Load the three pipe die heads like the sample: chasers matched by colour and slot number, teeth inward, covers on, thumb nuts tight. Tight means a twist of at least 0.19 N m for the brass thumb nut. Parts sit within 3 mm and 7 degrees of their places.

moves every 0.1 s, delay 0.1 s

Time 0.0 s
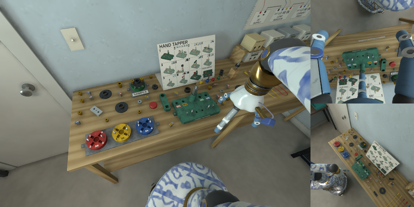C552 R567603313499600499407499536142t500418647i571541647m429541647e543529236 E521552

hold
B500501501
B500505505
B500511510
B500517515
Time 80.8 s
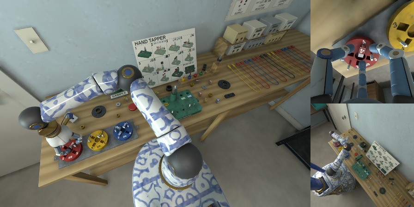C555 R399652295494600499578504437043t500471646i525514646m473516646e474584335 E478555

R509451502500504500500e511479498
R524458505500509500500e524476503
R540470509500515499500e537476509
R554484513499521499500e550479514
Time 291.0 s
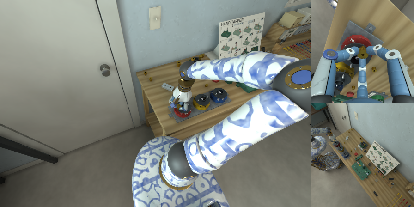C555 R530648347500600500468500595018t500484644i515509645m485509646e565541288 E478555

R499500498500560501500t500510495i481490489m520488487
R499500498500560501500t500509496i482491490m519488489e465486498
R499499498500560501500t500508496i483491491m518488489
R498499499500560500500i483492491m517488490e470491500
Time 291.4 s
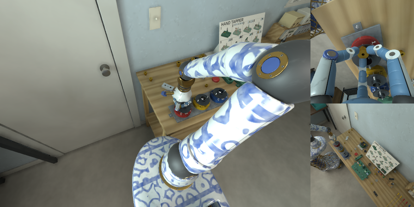C555 R530648347500600500543500590018t500485644i516509645m486510646e549534287 E478555

R498500499501560500500t500507496i483492491m516488490
R498500499501560501500t500506497i484493492m515489491
R498499500501560501500e485497501
R499499500500560501500i483494491
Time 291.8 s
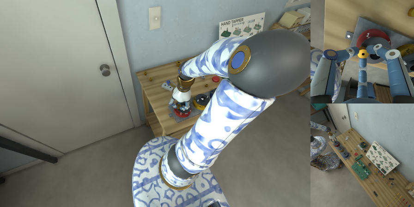C555 R529648347500600500599500514019t500484644i517509646m486510646e538531287 E478555

R499500500500561501500t500507497i481493491m515488491
R499500501500561500500i481495491m514488491
R499499501500560500500
R500499501501556500500
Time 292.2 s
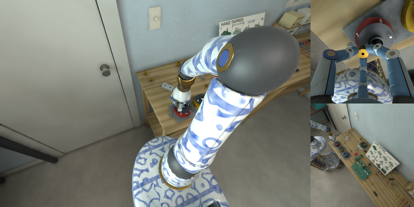C555 R529648347500600500581500441019t500483645i518507646m487510646e533530288 E478555

R500500501501536500500i481498491m512487491
R500500500500514500500
Ri480501492m510484492
hold
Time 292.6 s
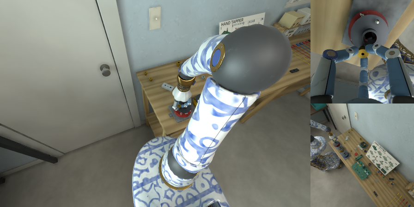C555 R529648348500600500529500404019t500483645i518506645m488512646e531530288 E478555

R499499500t500506497i486497494m510490494
Rt500502499i495500498m503496498
Rt500499500i501500500m500501500
Rt500499500i501501500m499500500
Rt500498500i501502500m498500500
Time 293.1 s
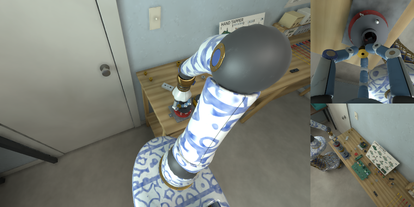C555 R529648348500600500529500404021t500482645i519505645m488513646e531530288 E478555

R500500500t500498500i501502500m497500500
Rt500495500i503504500m493502500
Rt500495501i503506500m493501500
Rt500495501i502505501m494500501
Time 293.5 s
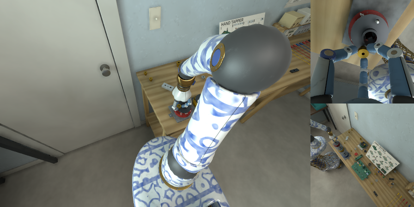C555 R529648348500600500529500404029t500478645i522508646m483515646e531530288 E478555

Rm496499501
Ri500502501
hold
Rt500499500
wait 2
R498485504500494500500t500496501i503502500m496501500
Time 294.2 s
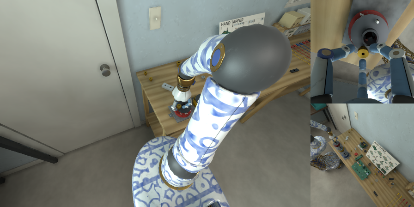C555 R529648348500600500529500404036t500474646i523513647m478514647e531530288 E478555

R494471509500486500500
R488462518500473500500t500497500
R484461527499460500500e503501501
R481471532499452500500e517504514
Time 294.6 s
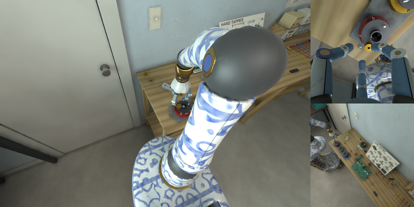C555 R526636353501600500555500417043t500470647i526515647m474515647e527529285 E478555

R480483533500450500500e527508525
R479493534500449500500
R480498534500449500500
R480500534500450500500
